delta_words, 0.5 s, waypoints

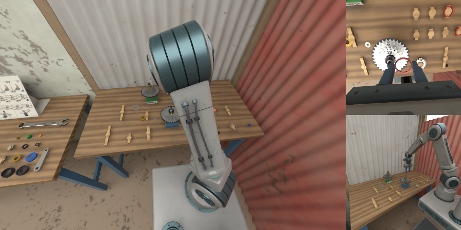R 28 525 510, 8 100 2, 99 -8 13, 41. Base. Head -7 52. Camera 731, 0 79 61, 100 0 0

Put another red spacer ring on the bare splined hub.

R left 40 down 47 near 15 tipaway 0 close 11 B500500500
